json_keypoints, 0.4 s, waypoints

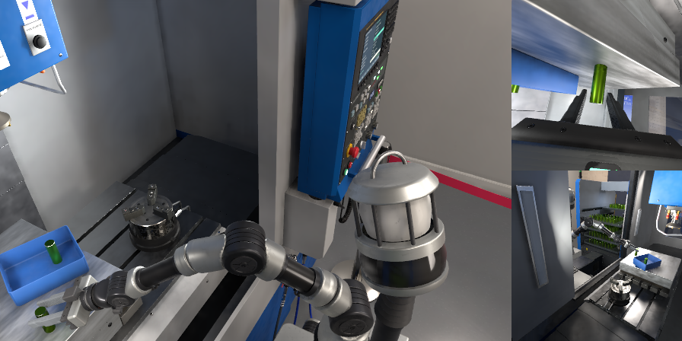R 746 396 72, 80 44 -41, -48 88 0, 48. Camera -105 697 1121, 38 -67 -64, -87 -49 -1
{"arm": {"points": [649.5, 343.3, 121.0, 762.0, 366.0, 72.1, 729.3, 425.7, 72.2]}}

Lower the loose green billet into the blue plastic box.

{"arm": {"points": [649.6, 343.2, 125.4, 755.1, 378.6, 76.5, 736.4, 412.9, 76.5]}}
